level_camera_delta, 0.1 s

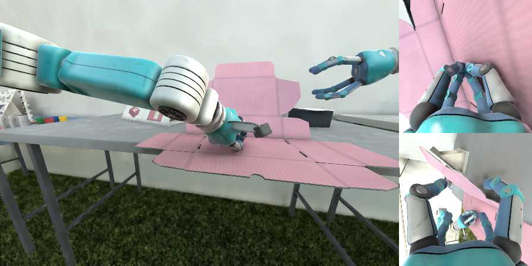R 341 -48 409, -79 29 54, -11 81 -58, 80, tips 0 -47 123, 47 0 123, 0 47 123, -46 0 123. L 99 102 329, 59 52 61, 24 61 -75, 0, tips 0 6 122, 5 0 123, 0 -6 124, -3 0 122. Base. Head 10 14. Camera 118, 0 25 97, 100 0 0

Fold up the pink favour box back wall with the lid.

R495502480497504490500t500500500i500500500m500500500r500500500 L501494499495499499500t500475479i465500464m500536462r534500466 B500500500
